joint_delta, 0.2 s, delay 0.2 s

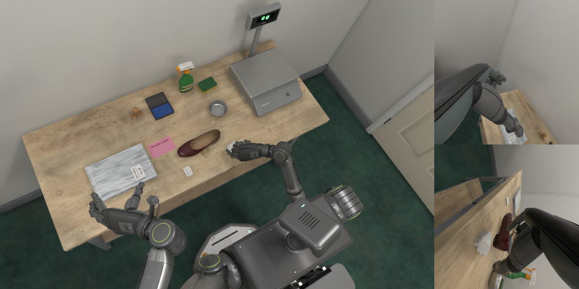R joints 3 5 130 42 -81 -94, 545 -164 78, 79 3 -62, -4 100 0, 61, tips 18 2 148, 18 109 149, 7 52 89, -12 48 78, -25 46 71. L joints 39 139 144 -90 70 -23, 423 414 606, 78 -19 -60, -20 -98 4, 114, tips 18 13 147, 25 -124 148, 5 -124 149, -15 -125 145, -33 -123 122. Torso joints 734. Camera 109 370 1584, 30 -27 -91, -48 -87 10

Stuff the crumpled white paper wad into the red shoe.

R485482433496554438501t500500500i500500500m500500500r500500500l500500500 L500500500500500500500
